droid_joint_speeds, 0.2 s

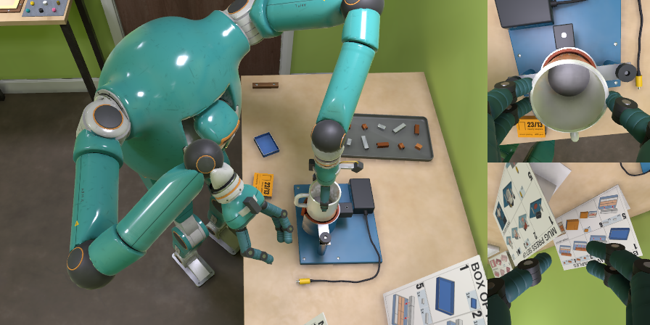R joints 81 61 -30 125 -117 101 149, 510 -171 375, 70 9 -71, -14 99 -1, 36, tips 0 -27 146, 12 26 147, -12 26 147. L joints 129 47 -115 106 -69 60 18, 451 95 189, 8 6 -100, 58 -81 0, 72, tips 0 46 146, 12 -43 147, -12 -44 146. Torso joints 468. Base. Camera 742 -474 1262, -39 38 -84, 71 70 -2

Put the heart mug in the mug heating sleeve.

[0.00, 0.00, 0.00, -0.01, 0.00, 0.00, 0.00, 0.71, 0.000, 0.000, 0.000, 0.000, 0.000, 0.000, 0.000, 0.000, 0.000, -0.21, -0.13, -0.09, -0.01, -0.23, -0.21, 0.14, 0.54, 0.000, 0.000, 0.000, 0.000, 0.000, 0.000, 0.000, 0.000, 0.000, 0.000, 0.000, 0.000, 0.00]
